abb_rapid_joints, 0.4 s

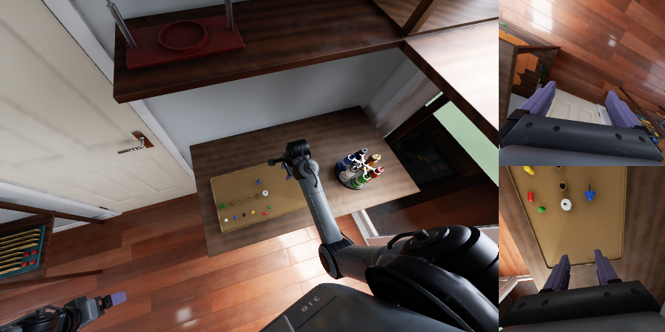R joints -4 -1 16 105 -2 -101 88, 395 -347 166, 0 0 -100, 98 -22 0, 46. L joints 11 85 -35 119 -71 -16 119, 301 438 252, 0 0 -100, 0 100 0, 94. Torso joints 772. Base. Head -31 66. Camera 211 -31 943, 35 -22 -91, -52 -85 0
T_ROB_R: MoveAbsJ [-3.6,-1.4,16.4,105.2,-1.8,-101.4,87.9], vmax, fine, tool0;
T_ROB_R: g_MoveTo 46.3;
T_ROB_L: MoveAbsJ [10.9,84.6,-34.9,119.4,-71.4,-16.2,118.9], vmax, fine, tool0;
T_ROB_L: g_MoveTo 94.0;
Set_torso [772.1];
Set_base [0.0,0.0,0.0];
Set_head [-31.4,65.6];

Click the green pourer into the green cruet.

T_ROB_R: MoveAbsJ [-3.5,-0.1,0.7,102.4,0.1,-98.8,97.2], vmax, fine, tool0;
T_ROB_L: MoveAbsJ [10.9,84.7,-34.9,119.4,-71.4,-16.1,118.8], vmax, fine, tool0;
Set_head [-31.3,65.6];
